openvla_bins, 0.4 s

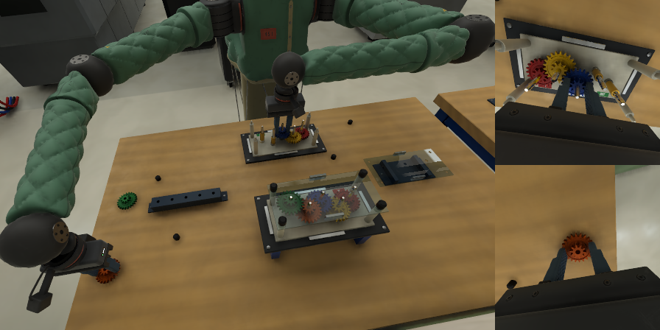R -350 254 542, 5 61 79, -99 15 -5, 40. L 118 -122 751, 5 61 79, -99 11 -3, 27. Camera 587, -5 -61 -79

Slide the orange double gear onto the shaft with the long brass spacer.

128 128 128 128 128 127 0 128 128 128 128 128 128 97
